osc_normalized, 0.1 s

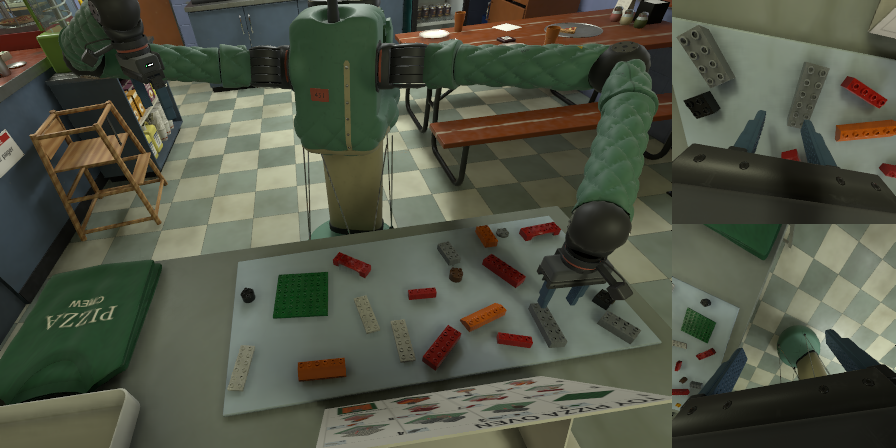R 577 -321 386, 0 0 -100, -52 -85 0, 110. L 759 594 58, 0 0 -100, 26 -97 0, 50. Base. Camera 1290 279 715, -72 -20 -66, -20 98 -8

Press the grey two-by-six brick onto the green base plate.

[0.000, 0.000, 0.000, 0.000, 0.000, 0.000, -1.00, 0.065, -0.019, -0.010, 0.000, 0.000, 0.000, 0.09, 0.000, 0.000, 0.000]
